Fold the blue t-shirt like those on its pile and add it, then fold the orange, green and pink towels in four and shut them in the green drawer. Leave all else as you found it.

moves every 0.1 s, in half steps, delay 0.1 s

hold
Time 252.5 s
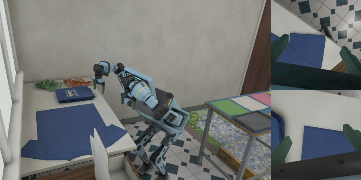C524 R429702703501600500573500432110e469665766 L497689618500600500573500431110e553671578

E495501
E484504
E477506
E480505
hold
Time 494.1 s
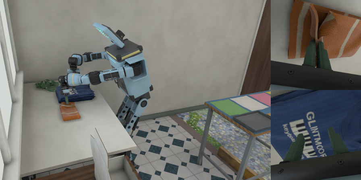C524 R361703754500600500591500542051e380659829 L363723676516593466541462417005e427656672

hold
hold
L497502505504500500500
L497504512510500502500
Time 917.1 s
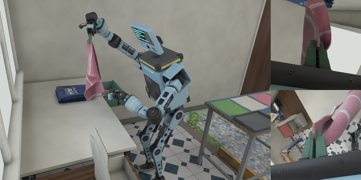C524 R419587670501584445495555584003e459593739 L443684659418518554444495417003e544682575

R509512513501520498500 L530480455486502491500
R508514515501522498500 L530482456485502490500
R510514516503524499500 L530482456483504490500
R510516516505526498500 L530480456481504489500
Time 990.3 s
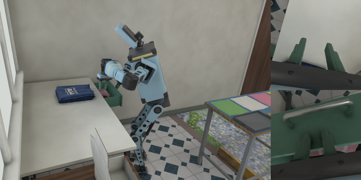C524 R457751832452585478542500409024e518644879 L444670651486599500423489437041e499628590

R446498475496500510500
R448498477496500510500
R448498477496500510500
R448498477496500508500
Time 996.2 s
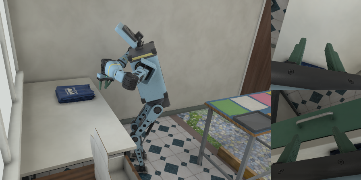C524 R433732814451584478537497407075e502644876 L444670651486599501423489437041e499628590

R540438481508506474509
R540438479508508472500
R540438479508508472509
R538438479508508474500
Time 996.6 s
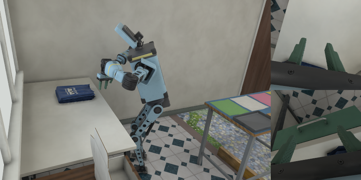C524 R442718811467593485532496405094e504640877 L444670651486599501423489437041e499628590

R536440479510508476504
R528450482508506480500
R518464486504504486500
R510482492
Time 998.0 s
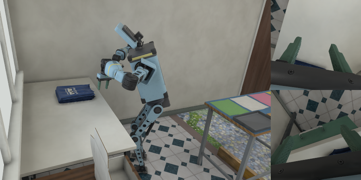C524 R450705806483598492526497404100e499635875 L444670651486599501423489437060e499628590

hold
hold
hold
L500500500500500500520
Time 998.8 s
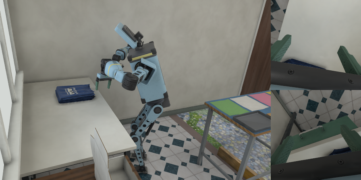C524 R450705806483598492526497404100e499635875 L444670651486599501423489437100e499628590

hold
hold
hold
hold
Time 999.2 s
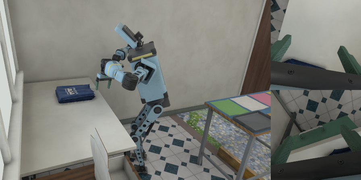C524 R450705806483598492526497404100e499635875 L444670651486599501423489437100e499628590

hold
hold
hold
hold
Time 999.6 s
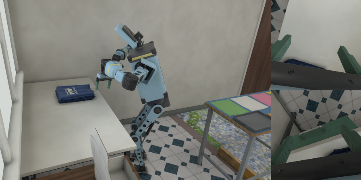C524 R450705806483598492526497404100e499635875 L444670651486599501423489437100e499628590

done
